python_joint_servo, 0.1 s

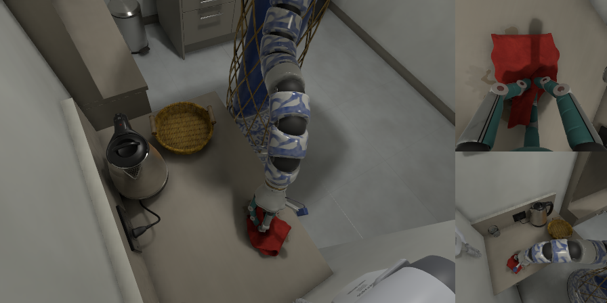R joints 28 3 8 23 11 -24 70, 632 -582 19, 40 -30 -87, -17 -95 25, 4, tips 0 -8 146, 9 7 148, -8 8 146. Torso joints 835. Camera 664 -805 736, -35 31 -88, 48 87 11
arm.servo_j([0.481, 0.055, 0.142, 0.402, 0.194, -0.420, 1.222])
arm.gripper.move(0.004)
arm.move_thumb(0.000, -0.008, 0.146)
arm.move_index(0.009, 0.007, 0.148)
arm.move_middle(-0.008, 0.008, 0.146)
torso.move(0.835)

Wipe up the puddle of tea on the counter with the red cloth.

arm.servo_j([0.447, 0.029, 0.136, 0.430, 0.154, -0.431, 1.285])
arm.gripper.move(0.027)
arm.move_thumb(0.000, 0.016, 0.131)
arm.move_index(-0.023, -0.014, 0.120)
arm.move_middle(0.020, -0.011, 0.123)
torso.move(0.836)
